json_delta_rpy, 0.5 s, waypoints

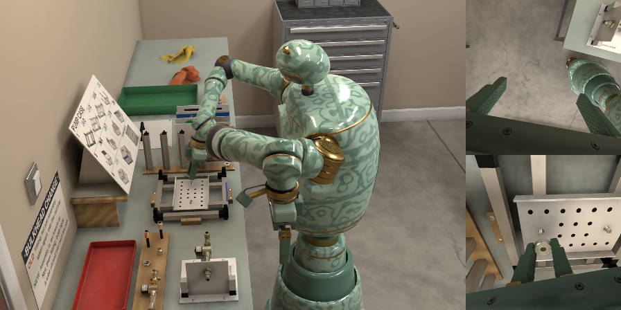R 460 -181 76, 27 5 -96, -20 98 0, 24. L 228 578 386, 0 0 -100, 0 -100 0, 110. Base. Camera 360 1513 1187, -3 -85 -52, -100 5 -3

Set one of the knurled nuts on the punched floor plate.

{"right": {"position": {"x": -0.5, "y": -0.9, "z": -4.7}, "rotation": {"roll": 0.2, "pitch": 0.4, "yaw": 0.4}, "grip": 0.00}, "left": {"position": {"x": -0.2, "y": 0.2, "z": -0.2}}, "base": {"forward": 0.0, "left": 0.1, "turn_left": 0.0}}
